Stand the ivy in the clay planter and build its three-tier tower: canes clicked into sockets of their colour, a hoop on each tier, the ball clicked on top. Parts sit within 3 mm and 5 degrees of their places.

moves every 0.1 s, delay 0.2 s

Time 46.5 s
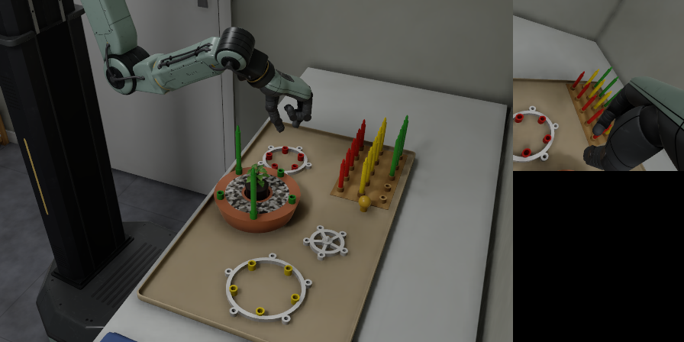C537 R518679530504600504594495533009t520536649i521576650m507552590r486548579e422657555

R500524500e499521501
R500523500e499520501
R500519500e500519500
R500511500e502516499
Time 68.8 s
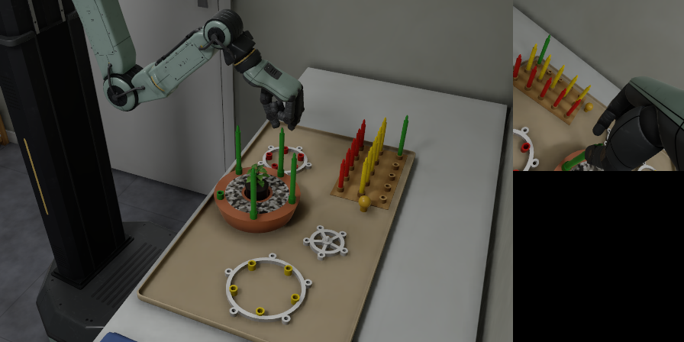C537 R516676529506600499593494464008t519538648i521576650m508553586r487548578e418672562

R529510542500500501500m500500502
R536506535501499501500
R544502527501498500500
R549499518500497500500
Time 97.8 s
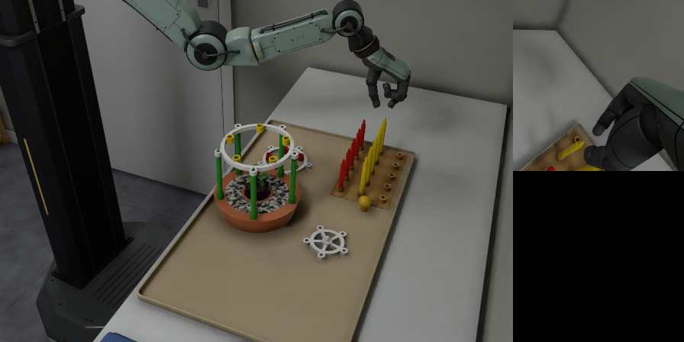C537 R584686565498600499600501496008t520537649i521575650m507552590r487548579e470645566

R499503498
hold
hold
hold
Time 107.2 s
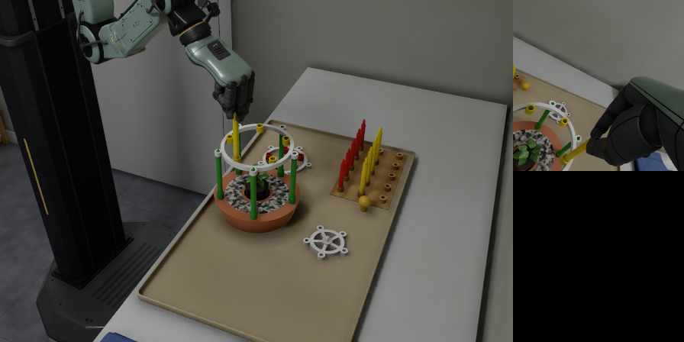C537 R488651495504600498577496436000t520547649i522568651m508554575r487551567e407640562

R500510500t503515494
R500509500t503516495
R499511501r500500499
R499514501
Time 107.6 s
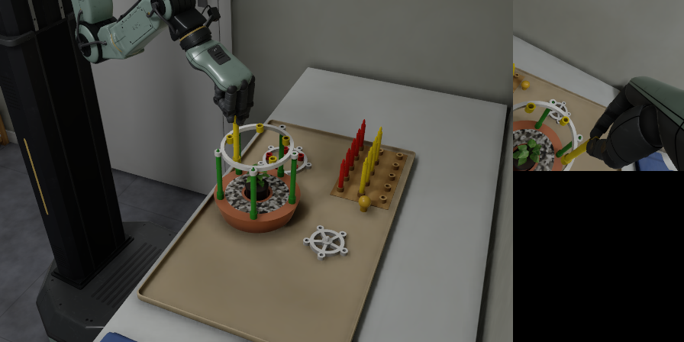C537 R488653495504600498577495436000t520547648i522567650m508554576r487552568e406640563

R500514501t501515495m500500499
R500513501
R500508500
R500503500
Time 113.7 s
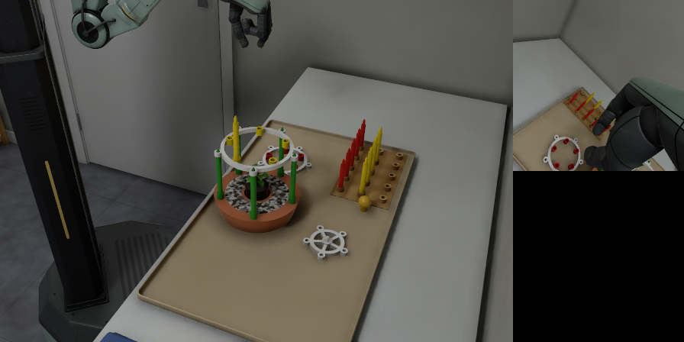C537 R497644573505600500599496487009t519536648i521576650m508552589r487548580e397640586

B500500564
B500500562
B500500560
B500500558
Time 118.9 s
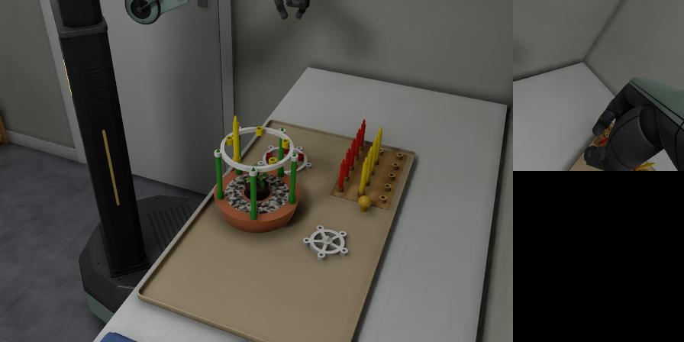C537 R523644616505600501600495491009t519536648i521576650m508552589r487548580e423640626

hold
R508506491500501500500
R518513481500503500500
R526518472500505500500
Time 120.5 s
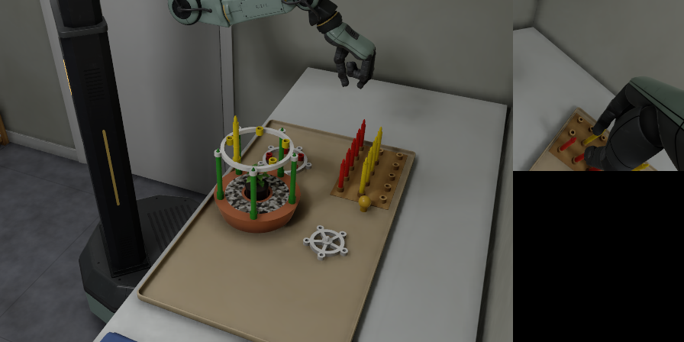C537 R564675571501600500595500468009t519536648i521576650m508552589r487548580e455635612

R528523470499505499500
R522521476499504499500
R515518483499504499500
R508511491
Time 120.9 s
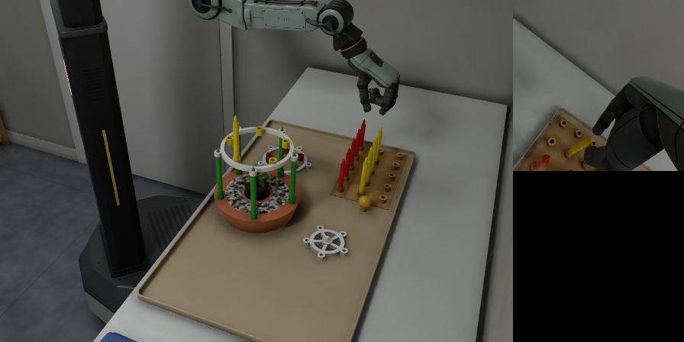C537 R577686557499600501592501460009t519536648i521576650m508552589r487548580e470628603

hold
hold
hold
R501508501
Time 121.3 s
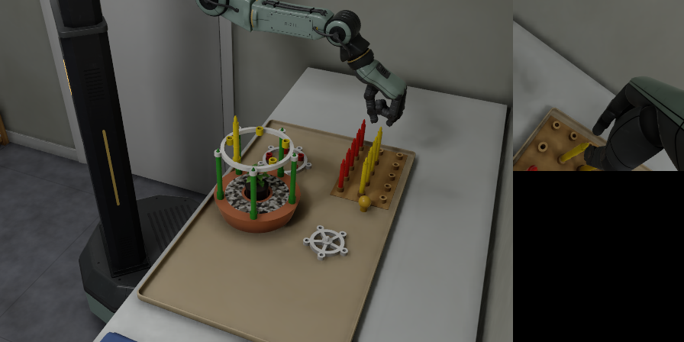C537 R580690553500600500591500458009t519536648i521576650m508552589r487548580e475625600

R501516501500500501500t500501500i499499500
R500517501i500499500
R500513500t501505499i501495499m500500498r500500498
R500507500t500502500i500498500m500500501r500501500
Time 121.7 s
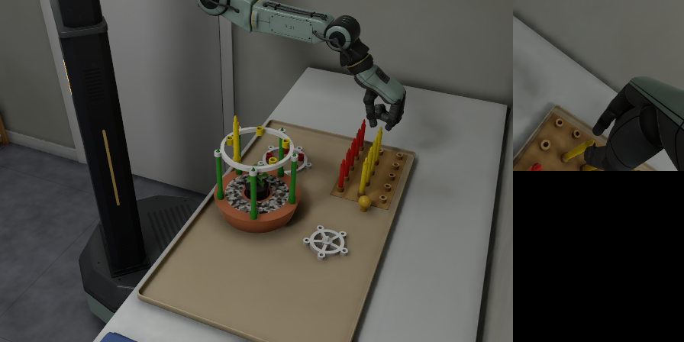C537 R580694553499600500591501458008t519537648i521575650m508552589r487548580e475624600

Rt500502499i500497499m499500500r500500499
Rt500498501i500501501m500500501r500500501
Rt500501500i500499500
Rt500504499i500496499m500500497r500500498
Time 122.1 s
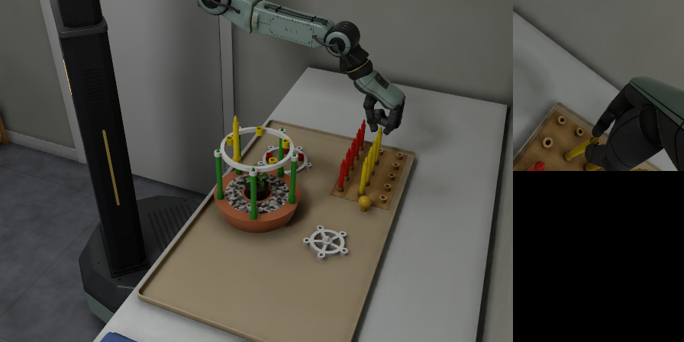C537 R580697553499600500591501458003t520540648i521572649m508552589r487549579e476624600

Rt500502500i500498500m500500501r500500501
Rt500503501i500497501m500500501r500500501
Ri500498501
Rt500504500i501495500
Rt500505500i501494500
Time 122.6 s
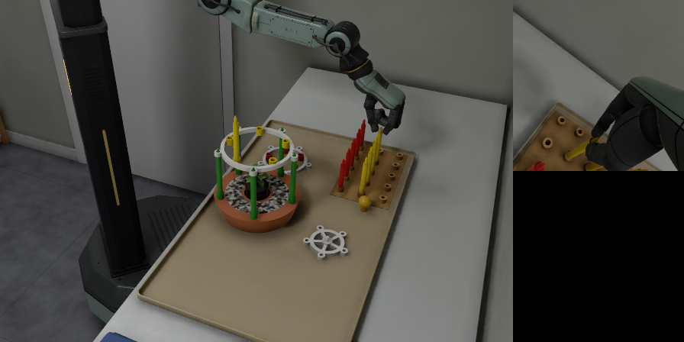C537 R580697553499600500591501458000t520542648i521570650m508552589r487548580e476624600

Rt500503499i501497499
Rt500506498i501494497m500500498r500500498
Rt501508497i501492496m500500496r500500496
Ri501494496
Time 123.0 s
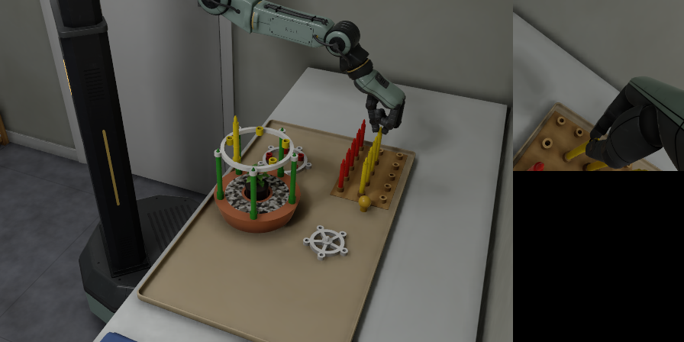C537 R581697553499600500591500458000t520544649i522567652m508552589r487548580e476624600

R500497500t501511497i501491497m500500496r500500496
R500493500t501510498m500500496r500500497
R500490500t501509498m500500496r500500497
R499487500m500500496r500501497
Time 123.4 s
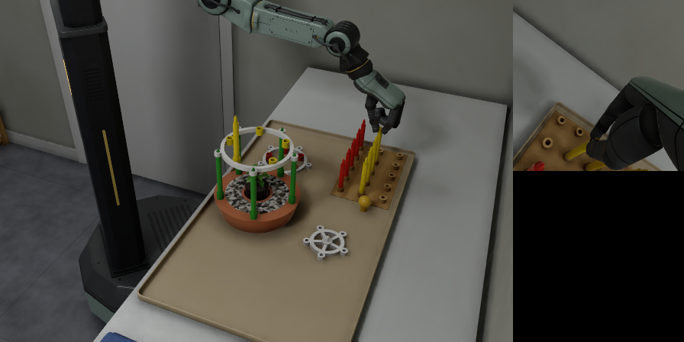C537 R581697553499600500591500458000t519545648i522567650m508553585r487549575e476624600

R500483500
R500483500m500500496r500501497
R500489501
Rm500501497r500501497
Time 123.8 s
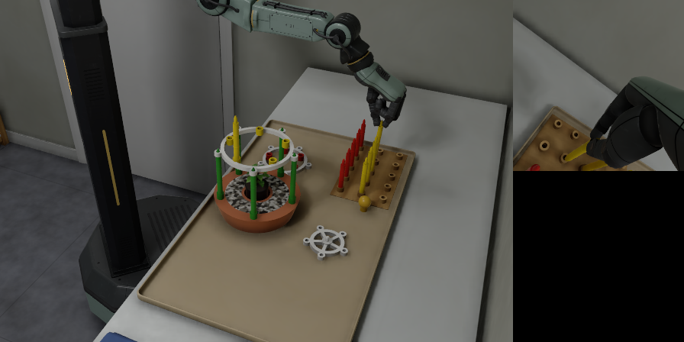C537 R580691553500600500591500458000t519545649i522566650m508553580r487549571e475624600

R500500500
hold
hold
hold
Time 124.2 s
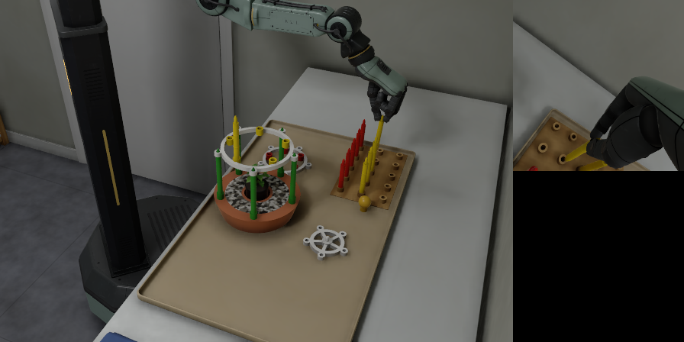C537 R580688553499600500591501458000t519545649i522566650m508554576r487551568e475625601

R500487500500502500500
R500472500500504500500
R499459500500505500500
R498452500500506500500
R492449497499507500500
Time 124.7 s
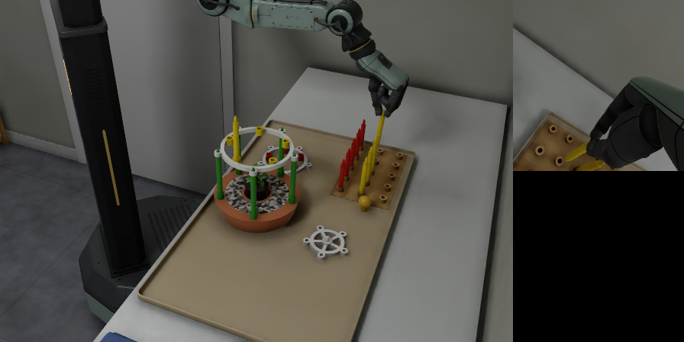C537 R581682553500600500589500455000t519545649i522566650m508554576r487551568e474625601

R485452494500507500500
R473460489500507500500t503509497r500501499
R463469485500508500500
R457479483500508500500
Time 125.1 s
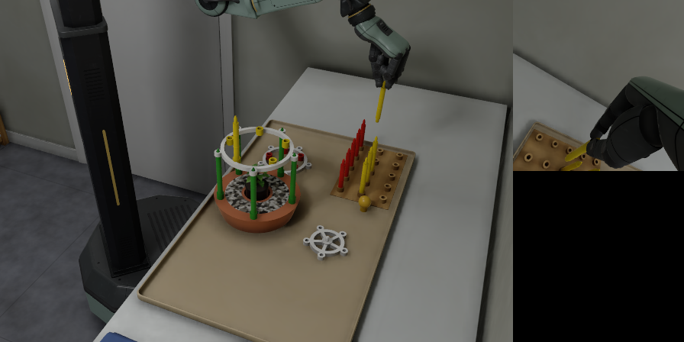C537 R577661552501600499584499446000t519545649i522566650m508554576r487551568e474625602

R454486481500507501500
R452489481500506501500
R453490481500506501500
R453490480500506501500
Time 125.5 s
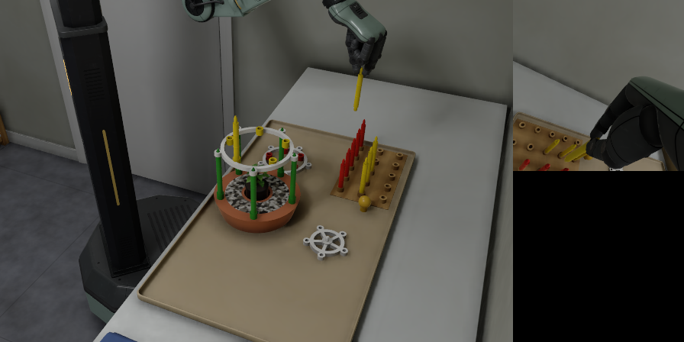C537 R559650545501600499577498437000t520545649i522566651m508554576r487552567e465630601

R452489480500506501500
R452490481500507500500
R452490481500507500500
R452489480500506501500
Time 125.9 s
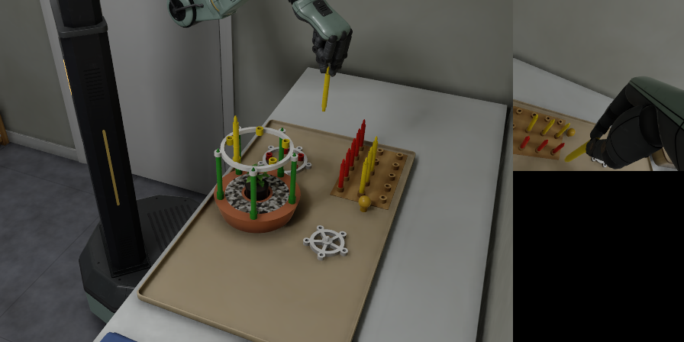C537 R538645536502600498571498430000t520545649i522566651m508554576r487552567e455633601

R453489480500506501500
R453490480500507501500
R452490480500507501500
R452490481500506501500
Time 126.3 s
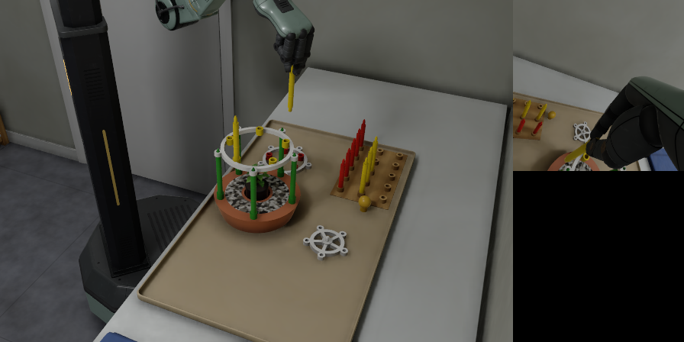C537 R517640527502600498564497423000t520545649i522566651m508554576r487552567e447635601

R452493481500507500500
R455502482499508500500
R461512484499508501500
R475519490500506501500
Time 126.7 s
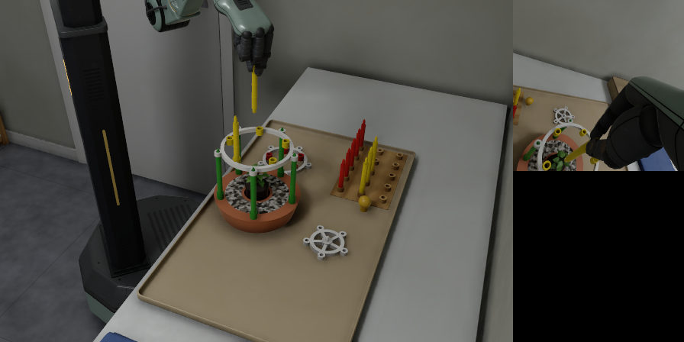C537 R496636519503600498555497417000t520545649i522566651m508554576r487552567e441636599

R489521495500504500500
R497514498499503500500
R499505500
R500500501500500501500
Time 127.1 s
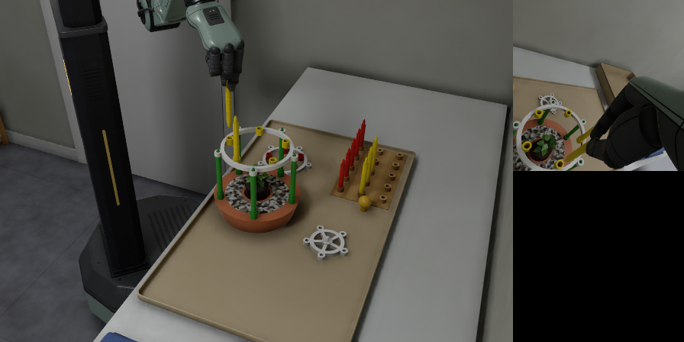C537 R484643514503600497547497412000t520545649i522566651m508554576r487552567e436638603

R500500500
hold
hold
hold
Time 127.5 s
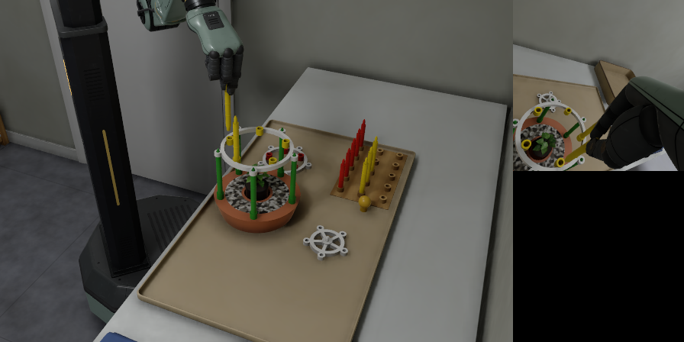C537 R484645514502600497546496412000t520545649i522566651m508554576r487552567e435638604

R501505502499500499500
R501510503
R501511503
R501509501
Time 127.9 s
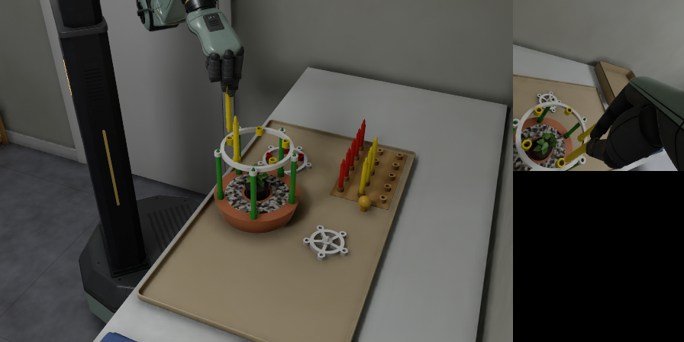C537 R484646514503600496546496412000t520545649i522566651m508554576r487552567e435638605

R501508500
R500507500
R500504500
hold
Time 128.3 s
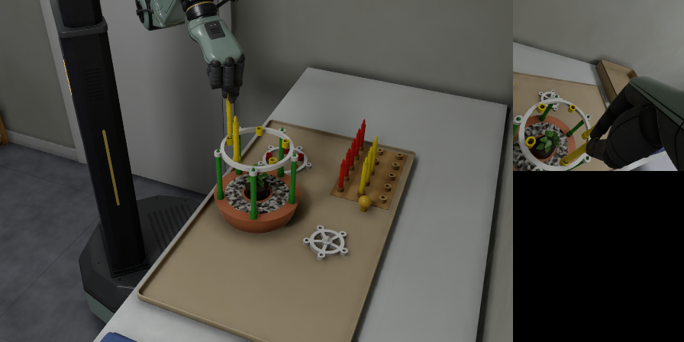C537 R484650514503600496546496412000t520545649i522566651m508554576r487552567e434639608

hold
R500504500t502511497i502489496r500500501
R499509500t502515495i503484494
R499510500t503516495i503483494
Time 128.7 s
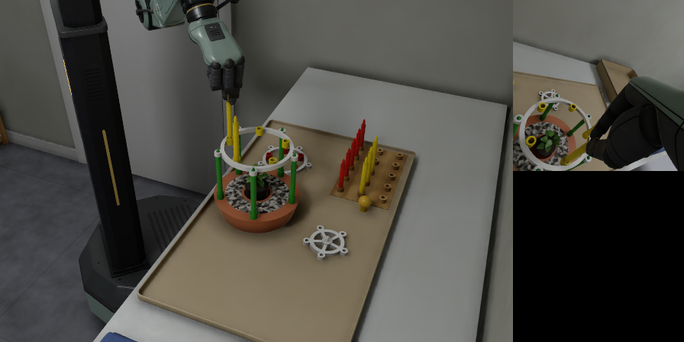C537 R484651514503600496546495412000t520545649i522566651m508554576r487552567e434639608

R500509501
R500513501500500500500t503516495
R500516501
R499516501t502516495i503483494
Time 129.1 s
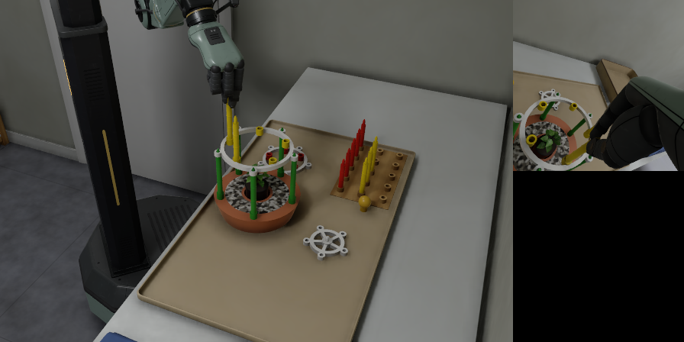C537 R484653514503600495546494412000t520546649i522566651m508554576r487552568e433639610

Rt501513496i502486495
R500510500t501507498i501491497m500500501r500499501
R500505500m500499504r500499503
R500500500t501507498m500499505r500499504
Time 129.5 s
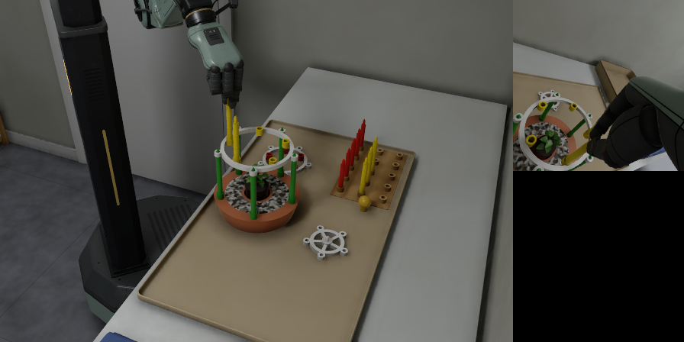C537 R484653514504600494546493412000t519547648i522566651m508554576r487552568e433639611

R500496500
R500496500t501509497r500499502
Rt501511497i501489497
Ri502488496m500500499r500500499
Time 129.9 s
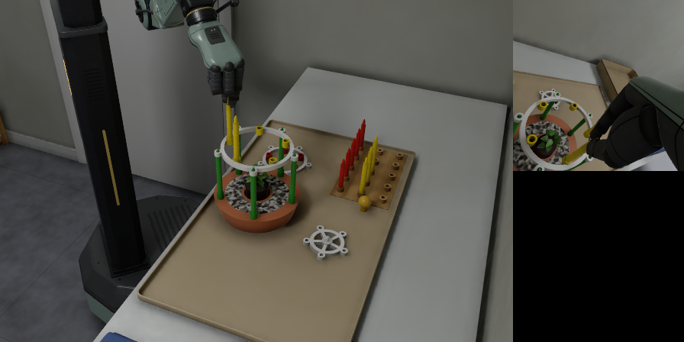C537 R484652514503600496546495412000t519545649i522566651m508553581r487550572e433639610

Rt501512496i502487495m500501498r500501498
Rt501507498i501492498
R500501500t500503499i500498499m500500501r500500501
R500502500t500499500i500501500r500499502
hold
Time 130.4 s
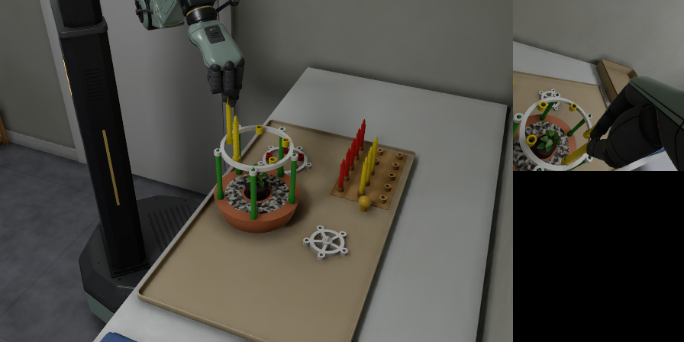C537 R484652514503600496546495412000t519545649i522566651m508554579r487551571e433639609

Ri500501500
Rt500499500i500501500
Rt500497500i499503500
R500499500t500493499i499507499m500500502r500500502
R501498501t501492499i499508499m500498504r500499504
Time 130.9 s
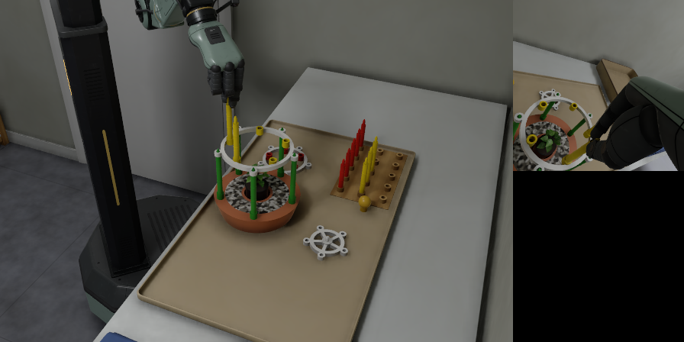C537 R484653514503600496546495412000t519543649i522568651m508553581r487550573e433639609

R510495507500498500500t501495500m500498505r500499505
R521495515500496500500t501499500i500503500m500499504r500499504
R532503522500494501500t500501500m500500503r500500503
R539513527501492501500m500501502
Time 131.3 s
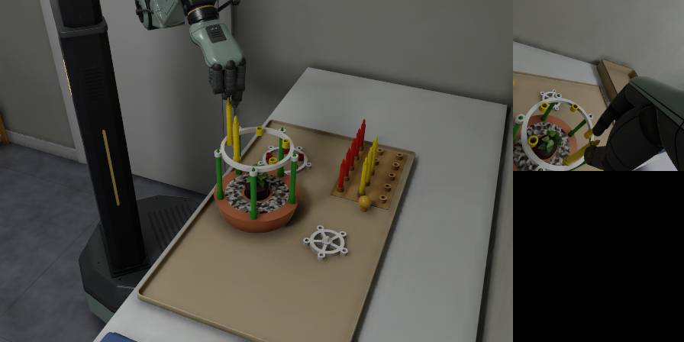C537 R486652516503600496547495412009t519536648i521576650m508551585r487549577e433639609

R542518528501492500500i500499500m500501502
R541519527501492500500
R541520525500492500500
R543521524501491500500
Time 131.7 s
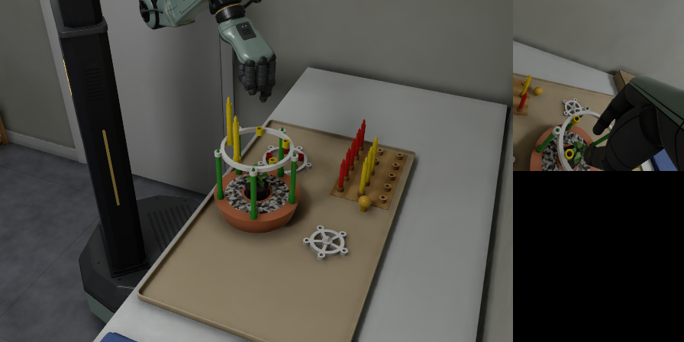C537 R502656527502600497557496418009t519537648i521576650m508552588r487549579e435639612

R545521521501491500500
R546521517500492500500
R547521512501492499500
R549520509501492499500
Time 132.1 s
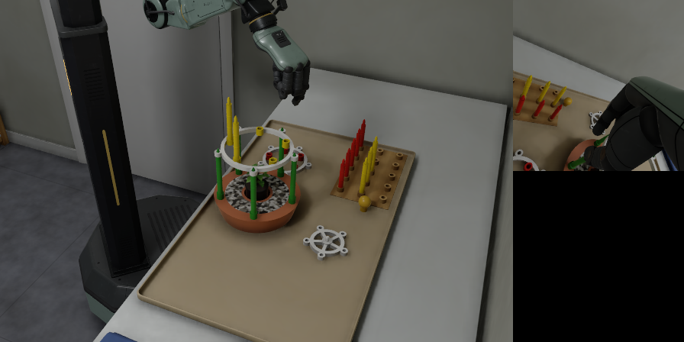C537 R521665537501600498567498426008t519537648i521576650m508552589r487549579e439639613

R549519505500492499500
R550520502500492500500
R550520500501492500500
R549519499501492499500
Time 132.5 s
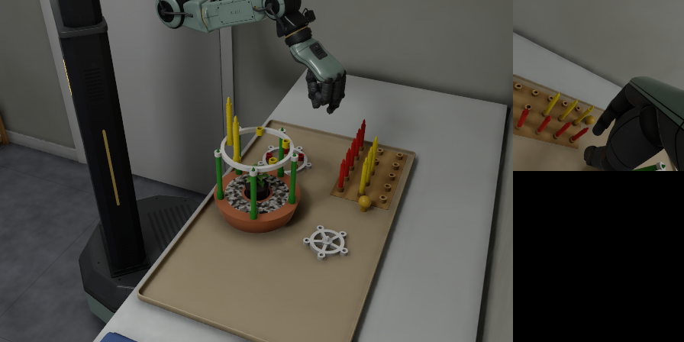C537 R543674542500600498576499435008t519537648i521576650m508552589r487549579e449636608

R546519498500492499500
R542518498500492499500
R534517499500494499500
R523517498500495499500
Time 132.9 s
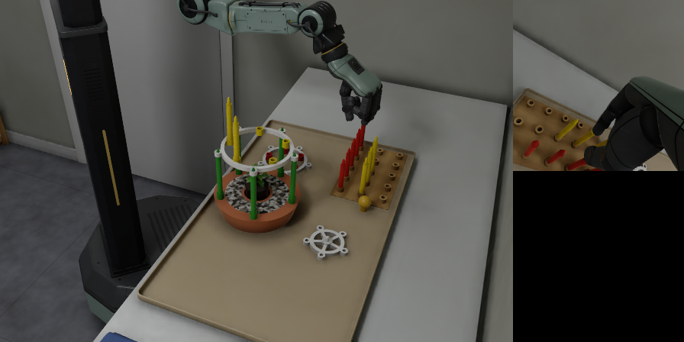C537 R564683542499600500583501445008t519537648i521576650m508552589r487549579e464630601

R512511499
hold
hold
hold
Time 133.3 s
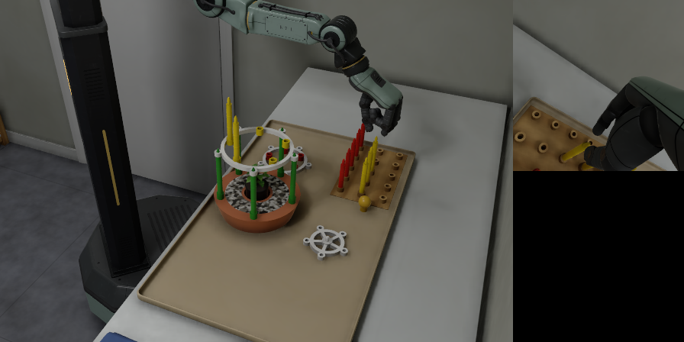C537 R576690542499600500587501451008t519537648i521576650m508552589r487549579e474624597

R500500499
hold
R500503499
R500510499
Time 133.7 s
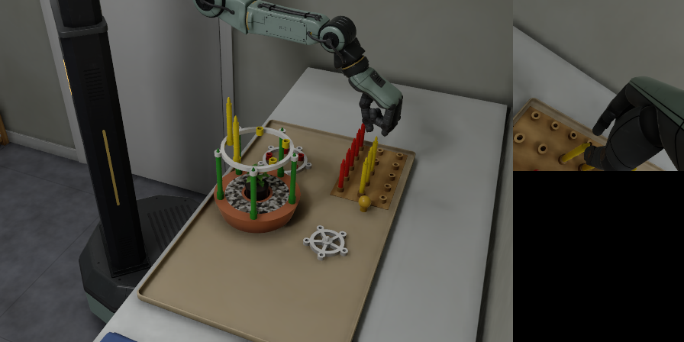C537 R575690542500600500587500451008t519537648i521576650m508552589r487549579e473624597

R500515499t500502500i500498500
R500515499
R500511500t500499500i499500500
Rt500499500i499500500
